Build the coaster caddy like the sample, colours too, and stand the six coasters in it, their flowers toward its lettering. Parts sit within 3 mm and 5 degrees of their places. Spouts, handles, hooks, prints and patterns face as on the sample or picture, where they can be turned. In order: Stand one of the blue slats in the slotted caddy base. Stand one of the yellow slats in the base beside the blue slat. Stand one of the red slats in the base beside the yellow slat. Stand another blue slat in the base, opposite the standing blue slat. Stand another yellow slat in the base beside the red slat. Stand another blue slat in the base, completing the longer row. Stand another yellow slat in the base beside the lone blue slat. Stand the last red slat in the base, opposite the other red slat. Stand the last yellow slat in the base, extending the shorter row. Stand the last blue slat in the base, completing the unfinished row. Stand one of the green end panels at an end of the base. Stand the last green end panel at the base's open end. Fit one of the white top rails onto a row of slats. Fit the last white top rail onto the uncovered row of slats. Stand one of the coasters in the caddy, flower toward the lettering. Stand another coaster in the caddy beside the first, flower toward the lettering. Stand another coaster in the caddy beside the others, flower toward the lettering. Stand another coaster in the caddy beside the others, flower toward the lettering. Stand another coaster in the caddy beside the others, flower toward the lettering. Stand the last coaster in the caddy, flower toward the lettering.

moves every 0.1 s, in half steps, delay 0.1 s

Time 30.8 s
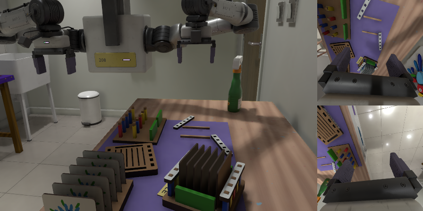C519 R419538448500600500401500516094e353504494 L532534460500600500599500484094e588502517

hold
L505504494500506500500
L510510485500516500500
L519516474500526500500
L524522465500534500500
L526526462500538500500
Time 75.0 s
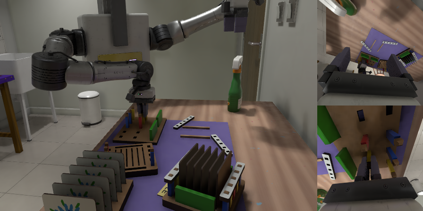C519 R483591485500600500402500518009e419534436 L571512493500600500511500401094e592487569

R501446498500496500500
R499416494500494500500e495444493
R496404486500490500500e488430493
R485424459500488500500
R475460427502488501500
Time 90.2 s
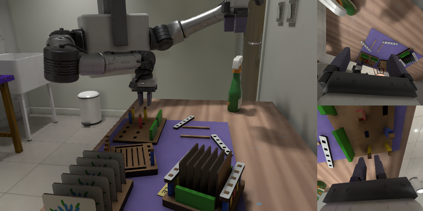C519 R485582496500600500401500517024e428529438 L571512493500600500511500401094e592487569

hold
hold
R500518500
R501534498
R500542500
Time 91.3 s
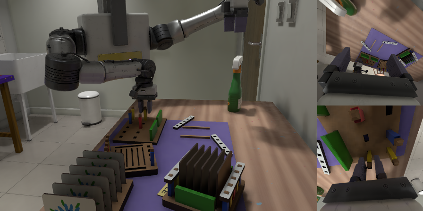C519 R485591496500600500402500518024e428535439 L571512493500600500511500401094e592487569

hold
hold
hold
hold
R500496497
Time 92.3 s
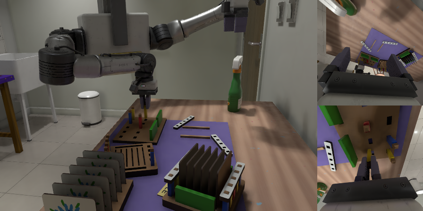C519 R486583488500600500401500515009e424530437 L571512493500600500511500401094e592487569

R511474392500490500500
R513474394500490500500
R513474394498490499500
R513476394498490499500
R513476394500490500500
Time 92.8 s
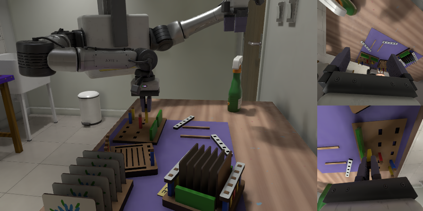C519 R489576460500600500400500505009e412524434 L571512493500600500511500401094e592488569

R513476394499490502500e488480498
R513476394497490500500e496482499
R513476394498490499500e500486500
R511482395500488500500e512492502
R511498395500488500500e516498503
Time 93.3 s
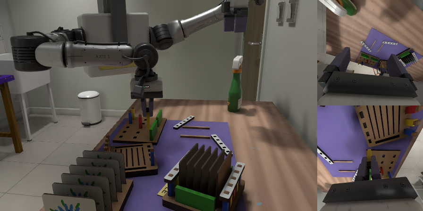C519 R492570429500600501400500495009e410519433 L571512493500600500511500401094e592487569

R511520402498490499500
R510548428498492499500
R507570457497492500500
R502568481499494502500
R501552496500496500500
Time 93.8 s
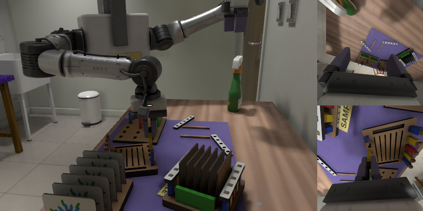C519 R493580412500600500401500488009e414524434 L571512493500600500511500401094e592487569

R501526498
hold
hold
hold
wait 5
R499508502
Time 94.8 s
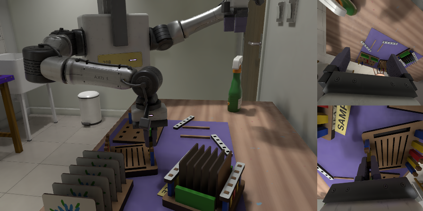C519 R493585412500600500401500487009e415528434 L571512493500600500511500401094e592487569

R499514502499498502500
R500514500
R501506498
R497512500
R497520503502500501500
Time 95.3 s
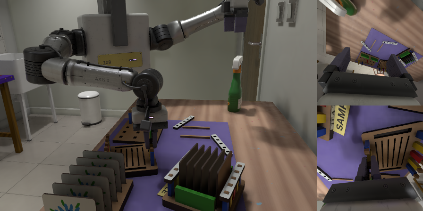C519 R493586412500600500401500486009e416529435 L571512493500600500511500401094e592487569

R496520505
hold
hold
R495534506
R494550508
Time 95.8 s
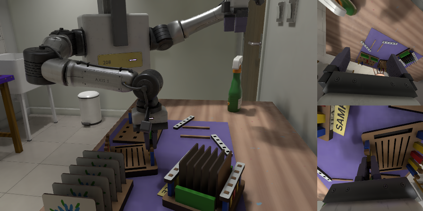C519 R493587412500600500401500486009e416530435 L571512492500600500511500401094e592487569

R492556509503502503500e502522504
R490562512505500504500
R490556512
R490550512
hold
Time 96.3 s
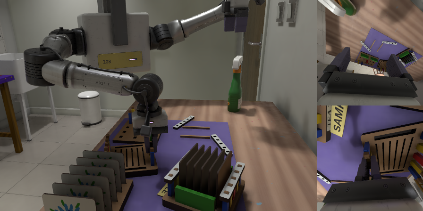C519 R493590412500600500401500486009e416530435 L571512492500600500511500401094e592487569

hold
R495526506502500501500
R497506500500500500512
R498502499
R498500499
R500500500
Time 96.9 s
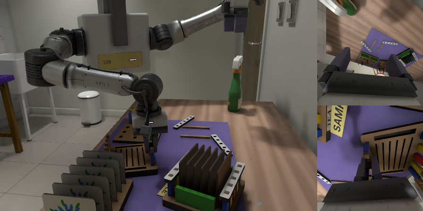C519 R493590412500600500401500486016e416531435 L571512493500600500511500401094e592487569

R500496503
R500476510500502500500
R495458522500504500500
R488462555500508500500
R480482590500514500503e469484493
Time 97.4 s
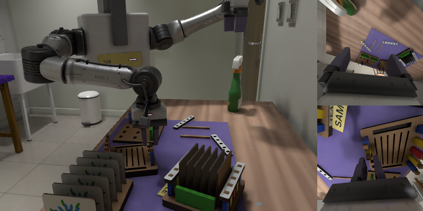C519 R492583418500600500401500489021e413527434 L571512492500600500511500401094e592487569

R476494610500516500500e471488494
R477496613502516501500e473492496
R477496613502516501500
R477494613502516501500
R477492613500514500500
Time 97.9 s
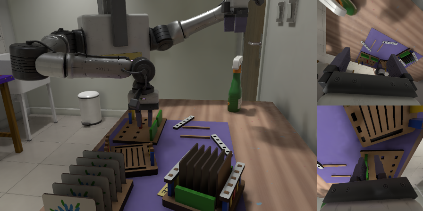C519 R487581447500600499400500504024e407526433 L571512493500600500511500401094e592488569

R477494613500514500500
R479496607503516500500e516502503
R481498598503514500500e523498503
R484506573502510501500e520508504
R490516544500506500500e513514503
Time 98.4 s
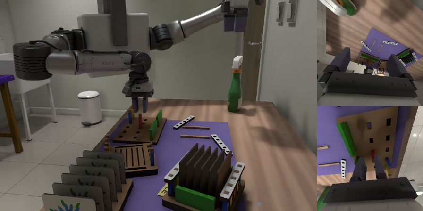C519 R482580471500600500401500515024e409526433 L571512493500600500511500401094e592487569

R498512519500504500500
hold
hold
hold
hold
R500520500
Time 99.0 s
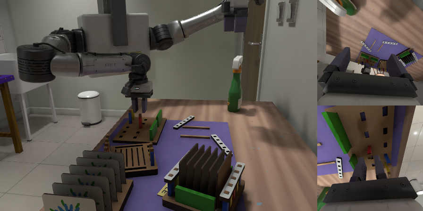C519 R481582475500600500402500517024e411527434 L571512493500600500511500401094e592487569

R500536500
R499542502
R499536502501500498500
R500522500
hold
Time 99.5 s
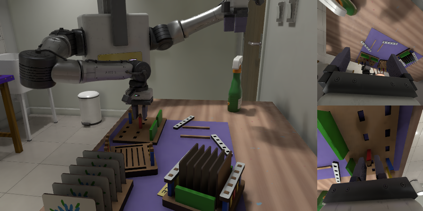C519 R481590475500600500402500517024e411532434 L571512493500600500511500401094e592487569

hold
R500500500500500500476
hold
hold
hold
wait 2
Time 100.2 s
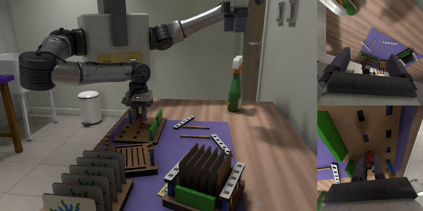C519 R481591475500600500402500517015e411533434 L571512493500600500511500401094e592487569

hold
hold
R500496500
R502478494500498500500
R504462483500496500500
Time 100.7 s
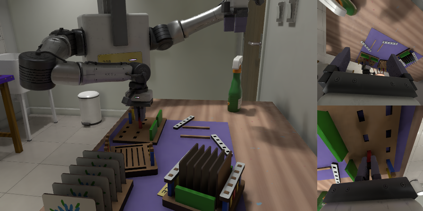C519 R481589474500600500401500517009e411532434 L571512493500600500511500401094e592487569

R511466449500492500500
R519480414499486502500
R522492398500484500500e483480496
R523492397500484500500
R521492396498484499500
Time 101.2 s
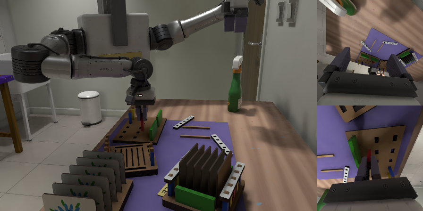C519 R485584454500600501400500506009e407527433 L571512493500600500511500401094e592487569

R523494397500484500500
R523494397498484499500
R522494398498484499500
R521494403498486499500
R519498414499486502500e527496504
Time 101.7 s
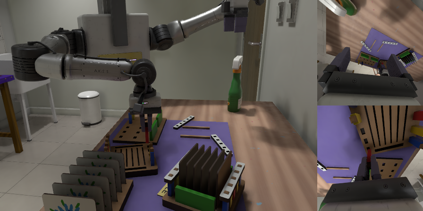C519 R491582427500600501400500492009e409526433 L571512493500600500511500401094e592487569

R513510443499490502500e523500503
R507522472498494499500e514506501
R502522491
hold
hold
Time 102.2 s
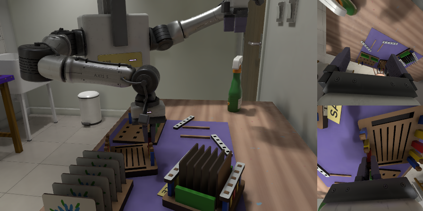C519 R492585419500600500401500486009e413527434 L571512493500600500511500401094e592487569

hold
hold
hold
hold
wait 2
R500508500502500501500
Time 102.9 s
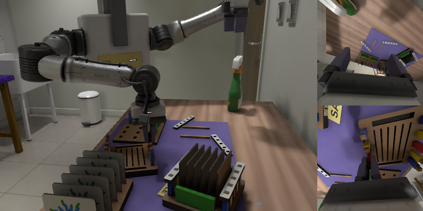C519 R492585419500600500401500486009e413527434 L571512493500600500511500401094e592487569

R502512501
R500510500
R500504497
R497512500
R496520505
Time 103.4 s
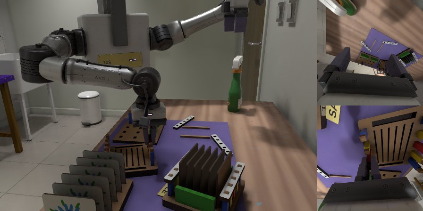C519 R492586419500600501401500486009e413528434 L571512493500600500511500401094e592487569

R498520506500500503500
hold
R496516505
hold
R496518505
R495532506
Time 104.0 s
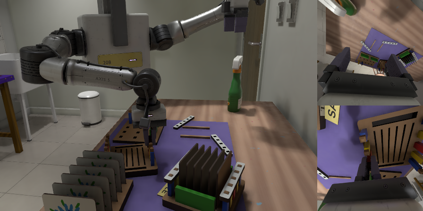C519 R492587419500600500401500487009e413529434 L571512492500600500511500401094e592487569

R494546508
R491552511503500503500
R490552512
R491548514505500504500
hold
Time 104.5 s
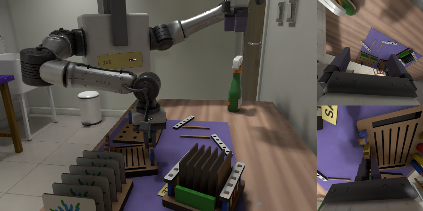C519 R492590419500600500401500487009e413530434 L571512492500600500511500401094e592487569

hold
hold
R495526506503500503500
R499506502502500501512
R500502500500500500500
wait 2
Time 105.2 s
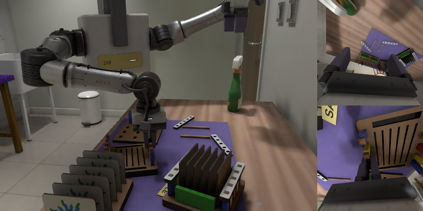C519 R492590419500600500401500487009e413530434 L571512493500600500511500401094e592488569

hold
hold
R499496502
R498476506
R496458515500502500500
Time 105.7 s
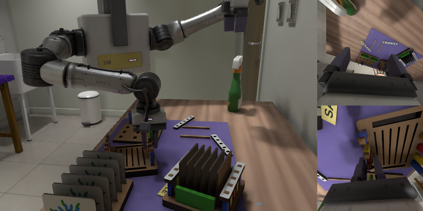C519 R492589419500600500401500487021e413530434 L571512493500600500511500401094e592487569

R486464548500506500500e481474495
R478482583500510500503e468482495
R473494602500512500500e470494496
R470498605502512501500e474500497
R472496604502512501500e481496498
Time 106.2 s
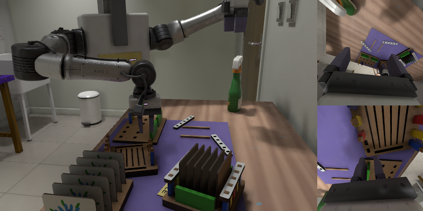C519 R488583437500600500400500494021e406526433 L571512493500600500511500401094e592487569

R470496605502512501500e488496498
R470494605500512500500
R472496604500512500500
R473496605502510501500
R473496605502510501500
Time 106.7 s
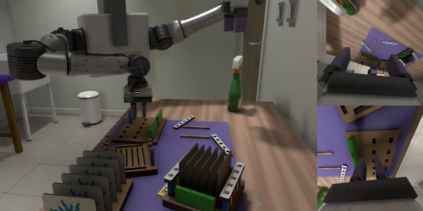C519 R481581461500600499400500503024e406526433 L571512493500600500511500401094e592487569

R472494604500512500500
R472494604501512498500e536506506
R474496598503510500500e545502508
R477498587502510501500e548504508
R482508563e538512508
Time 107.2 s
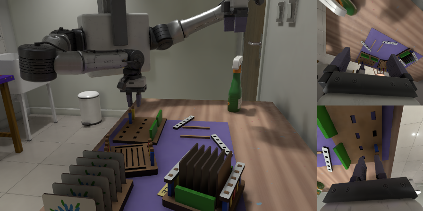C519 R475580488500600500401500513024e414527434 L571512493500600500511500401094e592487569

R489514538500504500500e523516506
R494514516e511518506
R499504504500502500500e503508503
Re498500499
hold
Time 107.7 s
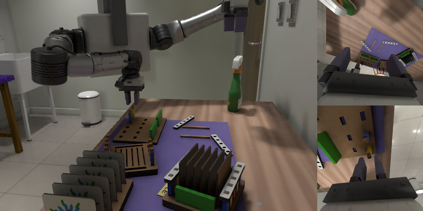C519 R472582498500600500402500517024e420530436 L571512493500600500511500401094e592487569

hold
hold
hold
R500518500
R500536500
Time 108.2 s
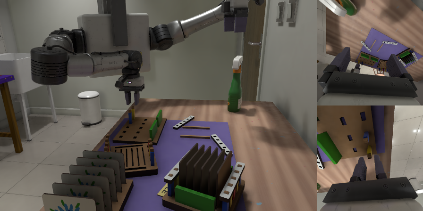C519 R472582498500600500402500517024e420530435 L571512493500600500511500401094e592487569

R500544500
R500538500
R500522500
hold
hold
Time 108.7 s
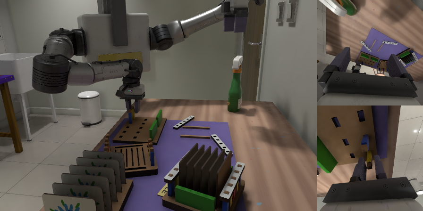C519 R472591498500600500402500517024e419536436 L571512493500600500511500401094e592487569

R500500500500500500476
hold
hold
hold
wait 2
R500496500
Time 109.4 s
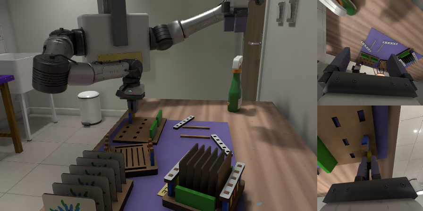C519 R472591498500600500402500517009e419536436 L571512493500600500511500401094e592487569

R500472500
R501442498500496500500
R503414490500492500500
R506406477500490500500
R516434443500490500500
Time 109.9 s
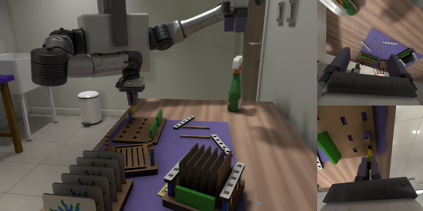C519 R473577497500600500401500514009e418525435 L571512493500600500511500401094e592487569

R524474411502490501500
R529504392502488501500e450492492
R532516389500488500500
R532520389498488499500
R532520389498488499500
